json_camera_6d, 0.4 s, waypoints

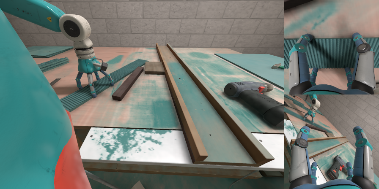R 313 -7 57, -55 -43 72, 83 -22 51, 126, tips 0 -73 123, 72 0 123, 0 72 123, -72 0 123. L -205 -40 434, 0 79 62, 24 60 -76, 122, tips 0 70 123, 67 0 123, 0 -66 123, -64 0 124. Camera 244, 0 -79 -61
{"right": {"position": [0.313, -0.007, 0.057], "rotation": [0.059, -0.878, -0.475, 0.833, -0.219, 0.508], "gripper": 0.126, "thumb": [0.000, -0.073, 0.123], "index": [0.072, 0.000, 0.123], "middle": [0.000, 0.072, 0.123], "ring": [-0.072, 0.000, 0.123]}, "left": {"position": [-0.205, -0.040, 0.434], "rotation": [0.971, -0.145, 0.189, 0.239, 0.599, -0.765], "gripper": 0.122, "thumb": [0.000, 0.070, 0.123], "index": [0.067, 0.000, 0.123], "middle": [0.000, -0.066, 0.123], "ring": [-0.064, 0.000, 0.124]}}

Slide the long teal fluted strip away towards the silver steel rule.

{"right": {"position": [0.313, -0.008, 0.057], "rotation": [0.059, -0.878, -0.475, 0.833, -0.219, 0.508], "gripper": 0.126, "thumb": [0.000, -0.073, 0.123], "index": [0.072, 0.000, 0.123], "middle": [0.000, 0.072, 0.123], "ring": [-0.072, 0.000, 0.123]}, "left": {"position": [-0.212, -0.046, 0.444], "rotation": [0.896, -0.283, 0.343, 0.444, 0.555, -0.703], "gripper": 0.107, "thumb": [0.002, 0.035, 0.126], "index": [-0.001, -0.004, 0.111], "middle": [0.007, 0.002, 0.109], "ring": [-0.011, -0.005, 0.118]}}
